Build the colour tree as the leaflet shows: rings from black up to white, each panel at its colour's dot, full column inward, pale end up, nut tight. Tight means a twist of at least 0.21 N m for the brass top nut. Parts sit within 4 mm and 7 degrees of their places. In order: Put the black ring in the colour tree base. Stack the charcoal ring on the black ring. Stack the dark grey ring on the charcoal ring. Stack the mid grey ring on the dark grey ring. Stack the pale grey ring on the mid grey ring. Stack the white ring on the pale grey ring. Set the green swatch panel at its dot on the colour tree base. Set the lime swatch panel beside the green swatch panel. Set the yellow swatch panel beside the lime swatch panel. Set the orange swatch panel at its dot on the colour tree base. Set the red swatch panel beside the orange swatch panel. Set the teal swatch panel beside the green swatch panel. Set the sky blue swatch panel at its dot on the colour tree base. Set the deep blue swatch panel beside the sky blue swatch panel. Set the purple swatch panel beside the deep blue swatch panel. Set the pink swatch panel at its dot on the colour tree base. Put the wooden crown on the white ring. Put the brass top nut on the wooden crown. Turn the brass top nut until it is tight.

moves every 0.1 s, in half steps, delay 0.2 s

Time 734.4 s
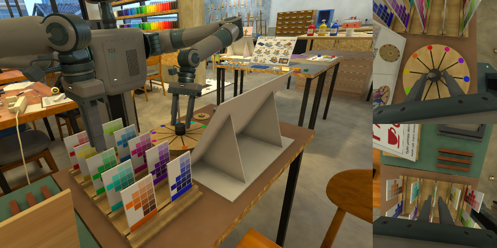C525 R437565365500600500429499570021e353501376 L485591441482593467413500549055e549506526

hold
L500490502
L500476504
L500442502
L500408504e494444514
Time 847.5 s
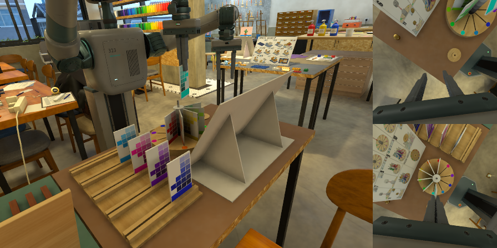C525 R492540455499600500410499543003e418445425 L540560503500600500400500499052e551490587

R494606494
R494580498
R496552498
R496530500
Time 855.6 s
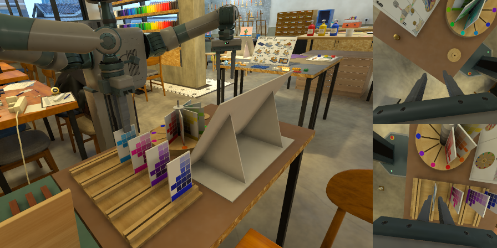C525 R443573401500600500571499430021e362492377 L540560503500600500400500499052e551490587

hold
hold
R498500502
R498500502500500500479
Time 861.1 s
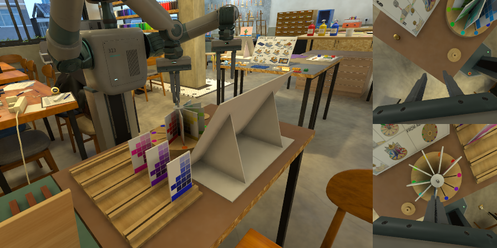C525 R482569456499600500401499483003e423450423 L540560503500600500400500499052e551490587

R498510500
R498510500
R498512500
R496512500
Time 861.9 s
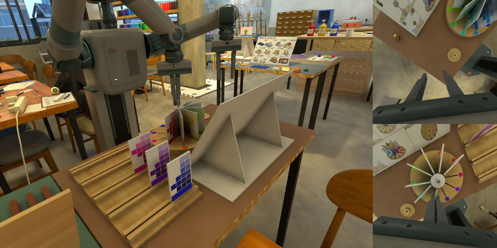C525 R483573456499600500401499484003e426451423 L540560503500600500400500499052e551490587

R498508500
hold
R496502500
hold
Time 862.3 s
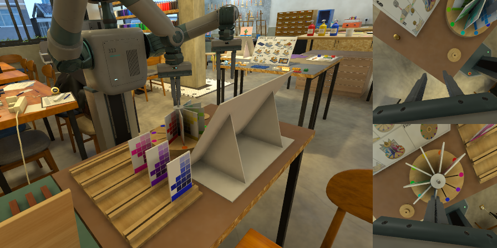C525 R483575456499600500401499484003e427452423 L540560503500600500400500499052e551490587

hold
hold
R498498500500500500515
hold
hold
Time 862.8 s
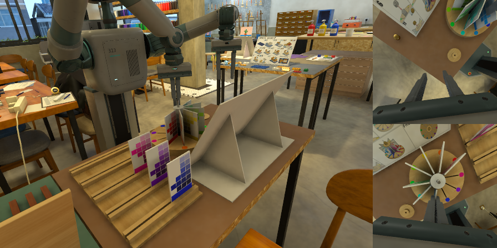C525 R483575456499600500401499484003e427452423 L540560503500600500400500499052e551490587

hold
R496494500
R496486500
R498464494500496498500
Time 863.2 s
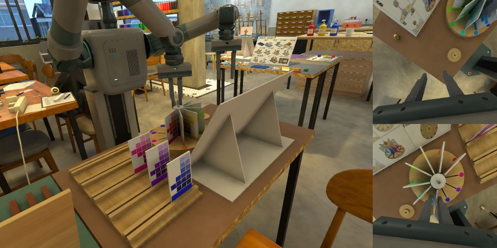C525 R483575456499600500401499484018e427452423 L540560503500600500400500499052e551490587

R498432484500490500500
R501402460500474500500
R502380428500454500500
R503386394500432500500
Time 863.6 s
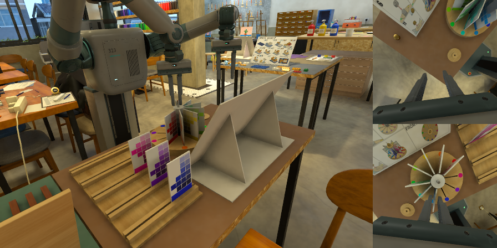C525 R483571455500600500402500482018e424450423 L540560503500600500400500499052e551490587

R504410362500414500500
R506442340500400500503
R507470328500394500500
R507490326500390500500e464584417
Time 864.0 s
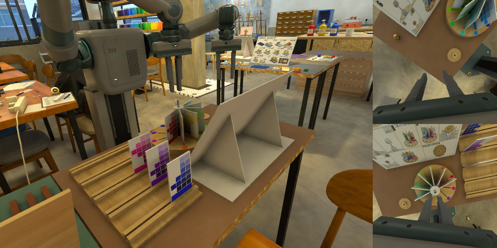C525 R484553441500600500413500451018e411452411 L540560503500600500400500499052e551490587

R505498328498392500500e474582431
R505500332498394500500e482586438
R505500336498396500500
R508502340498398500500e501594450
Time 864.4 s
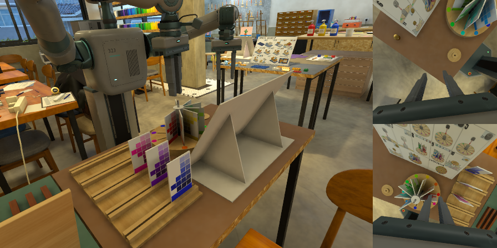C525 R486549413500600501457501410021e403465396 L540560503500600500400500499052e551490587

R508502344498400500500e509606454
R506504348498404500500e519596465
R504508354498408500500
R504516364498414500500
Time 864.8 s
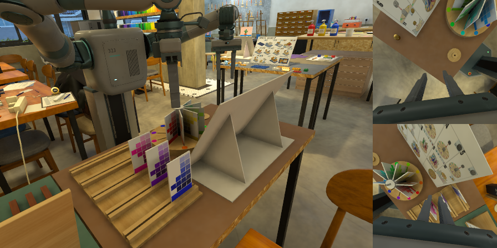C525 R487548386500600501514501401021e402479387 L540560503500600500400500499052e551490588

R503538390498428498500
R504562416498444498500
R501576446498464500500
R501574470
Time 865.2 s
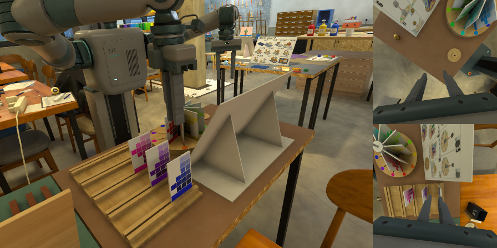C525 R488551364500600501559501419021e406490385 L540560503500600500400500499052e551490588

R500556488
R500534498
R498516500498500498500
hold
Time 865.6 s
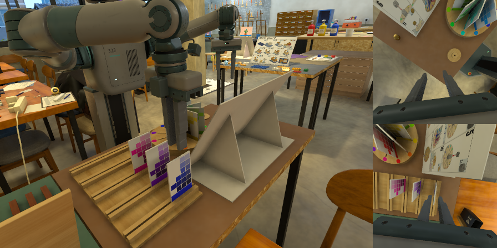C525 R489563357500600501571501430021e408498383 L540560503500600500400500499052e551490588

hold
hold
hold
R498508502
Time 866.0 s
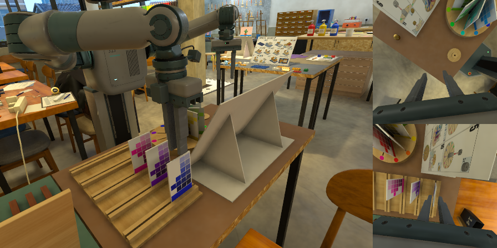C525 R489565356500600500571500430021e407499383 L540560503500600500400500499052e551490588

R498520502
R498534502
R498542502
R498542502
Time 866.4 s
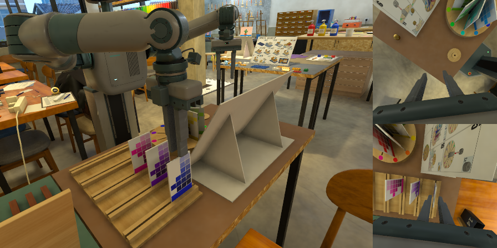C525 R489567357500600500571500430021e407500383 L540560503500600500400500499052e551490588

R498538502
R498528500
R498516500
R498508502
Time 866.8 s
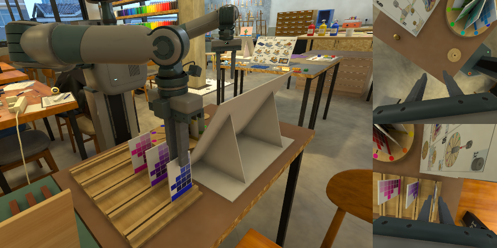C525 R489574357500600500571500430021e407503382 L540560503500600500400500499052e551490588

hold
R498500502
hold
R498498500500498500479
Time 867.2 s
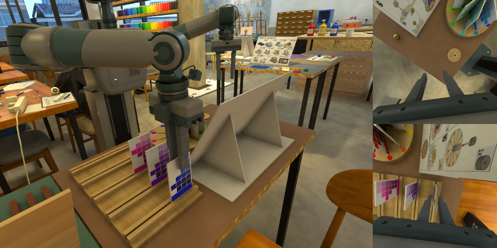C525 R489576357500600500571500430021e407504382 L540560503500600500400500499052e551490588

hold
hold
hold
hold
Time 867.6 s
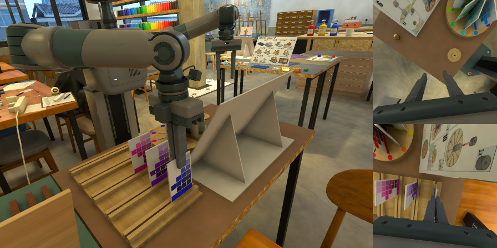C525 R489576357500600500572500430003e407505382 L540560503500600500400500499052e551490588

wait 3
R498490502
R498476502
R498444502
R498410502500502500500
R496374512500506500500
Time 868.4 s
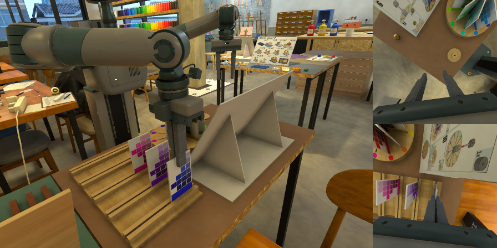C525 R489574357500600500572500430003e407504382 L540560503500600500400500499052e551490588

R493352528500514500500e505424522
R488340560500528500500e493408524
R483336595500544500500
R476348631500560500500
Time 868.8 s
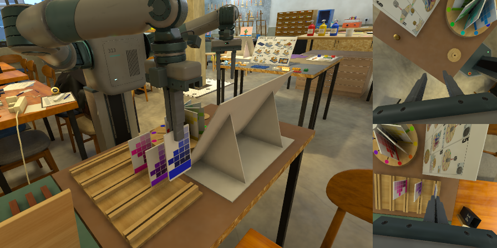C525 R489554359500600500568500427003e407495384 L540560503500600500400500499052e551490588

R472368653500572500500
R469406667502580500500
R469440675502582502500e477430529
R467470677502584502500e483438528
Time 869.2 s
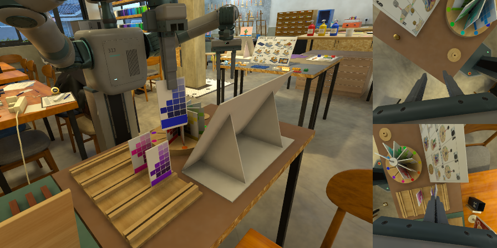C525 R486530380501600499540498408003e402479388 L540560503500600500400500499052e551490588

R467488679502584500500e491440534
R465496681502584500500e495440538
R465500681504584500500e503436546
R465500679504584500500
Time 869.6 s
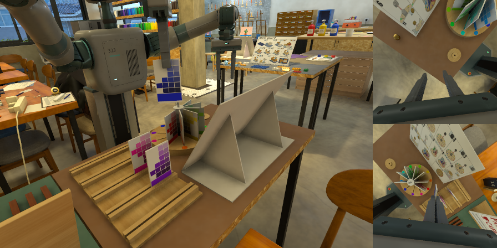C525 R481525408500600498494498400003e397467392 L540560503500600500400500499052e551490587

R465504673504580500500
R468516653502570500500
R473534627502558500500
R480570589502542500500
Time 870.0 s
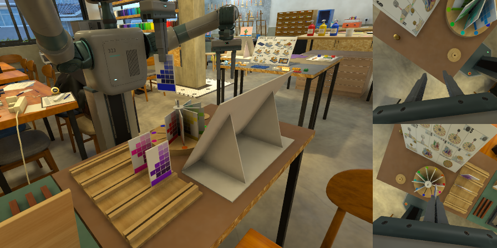C525 R476525437500600499450499413003e398456401 L540560503500600500400500499052e551490587

R488604556502528500500e540508511
R493634528e548532493
R498646510502506500500e554548485
R502644500e553556479
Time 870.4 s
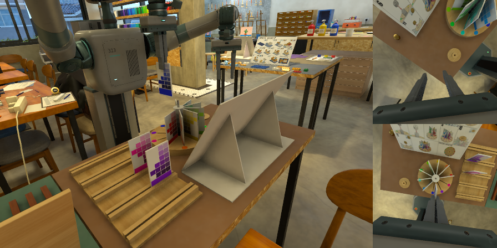C525 R473537451500600499431499427003e402451407 L540560503500600500400500499052e551490587

R502630496e551556481
R500604498e542548485
R498578498e532538489
R498550500
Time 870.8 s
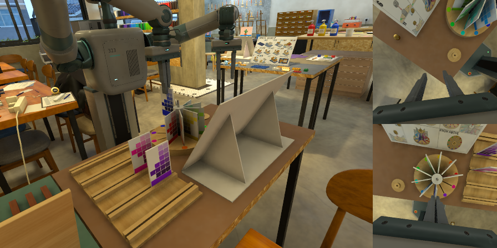C525 R474560451499600499430499428003e411459405 L540560503500600500400500499052e551490587

R498528500
hold
hold
hold
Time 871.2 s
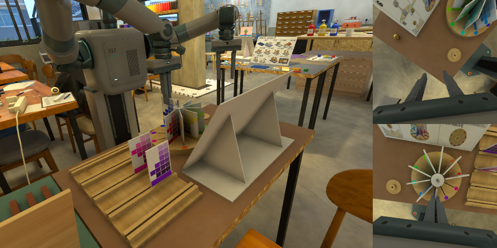C525 R474569451500600500430499428003e415463403 L540560503500600500400500499052e551490587

hold
R496500500
R498502500
R498506500
R498508500
R496510500
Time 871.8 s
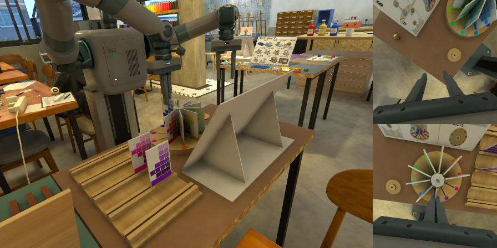C525 R474570451500600499430499428003e416464403 L540560503500600500400500499052e551490587

R496512500
R496512500
R496512502
R496512500
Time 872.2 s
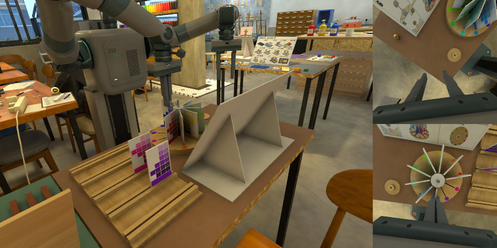C525 R474572451500600499430499428003e416465403 L540560503500600500400500499052e551490587

R498512500
R498512500
R498510500
R496508500
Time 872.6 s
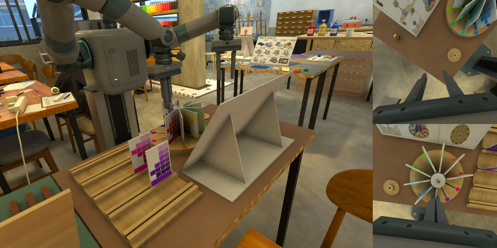C525 R474574452500600500430500428003e417466403 L540560503500600500400500499052e551490587

hold
hold
hold
hold
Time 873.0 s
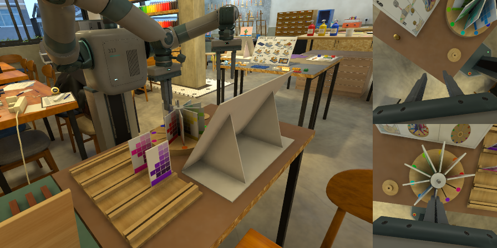C525 R474575452500600500430500428003e418467403 L540560503500600500400500499052e551490587

hold
R498500500500500500515
hold
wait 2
R498494500
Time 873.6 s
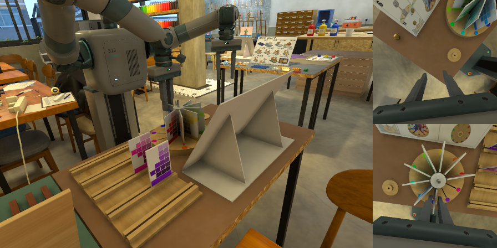C525 R474576452500600500430500428018e418467403 L540560503500600500400500499052e551490587

R498486500
R498462496
R496432492500496500500
R497406474500486500500
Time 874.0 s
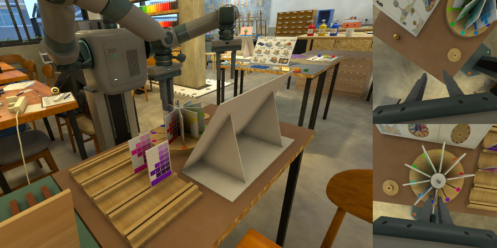C525 R474574452500600500430499428018e418467403 L540560503500600500400500499052e551490587

R497392448500470500500
R498402414500452500500e425500462
R497430380500432500500e424526446
R496458354500418500503e428550436
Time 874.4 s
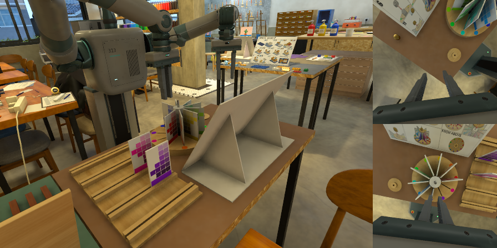C525 R474560446500600499438500422018e411463401 L540560504500600500400500499052e551490587

R496482338500410500500e434566434
R495494330500404500500
R495498328498402500500
R495498328498402500500
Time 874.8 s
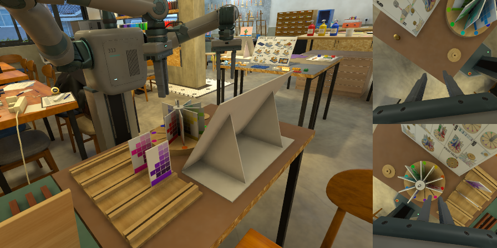C525 R474553423500600500478500402021e398468392 L540560503500600500400500499052e551490587

R495500328498404500500
R495502336498408500500e481552475
R496502350498414500500
R497512376498428500500
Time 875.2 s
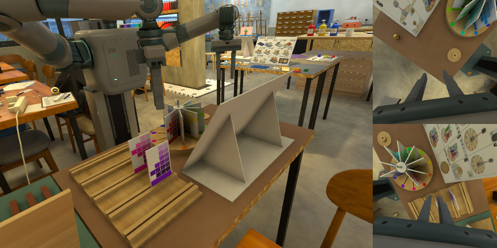C525 R474553395500600501533501406021e390480384 L540560503500600500400500499052e551490588

R497530406498444500500
R498550436496464500500
R499560464498480498500
R500556484498490498500
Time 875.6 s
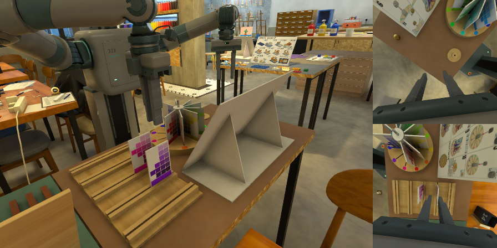C525 R473556375500600501567501425021e388487381 L540560503500600500400500499052e551490588

R498540496
R500522500498498500500
hold
hold
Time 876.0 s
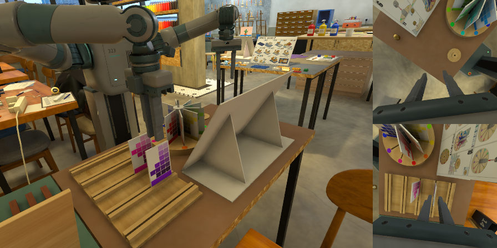C525 R473564371500600501571500430021e388493379 L540560503500600500400500499052e551490588

R498500502
hold
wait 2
R498508500
R498520500
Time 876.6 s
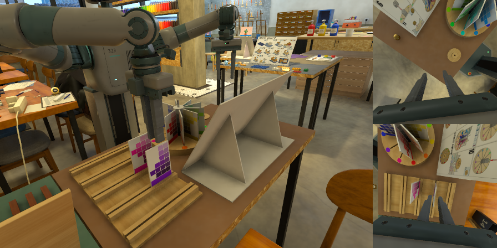C525 R474565372500600500571500430021e388493379 L540560503500600500400500499052e551490588

R498534502
R498542502
R498542500
R496538500e508514498
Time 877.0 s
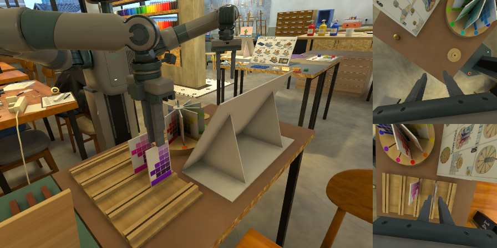C525 R474569372500600500571500430021e389495378 L540560503500600500400500499052e551490587

R496528502
R498518502
hold
hold
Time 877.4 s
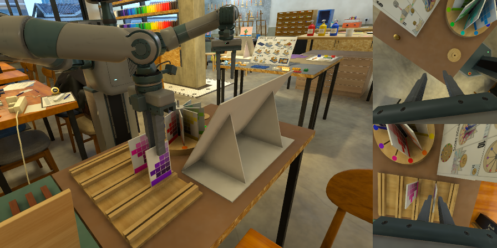C525 R473575372500600500571500430021e389497378 L540560503500600500400500499052e551490587

hold
R498498500500500500479
hold
hold
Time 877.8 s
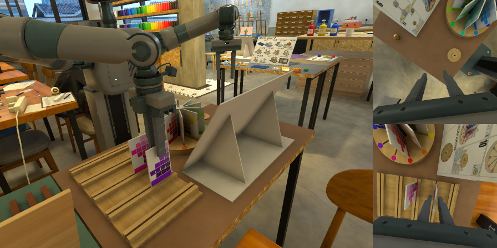C525 R473576372500600500571500430021e389497378 L540560503500600500400500499052e551490588

R498498502
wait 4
R498490500
R498478502
R498446504500502498500
R498412510500504500500
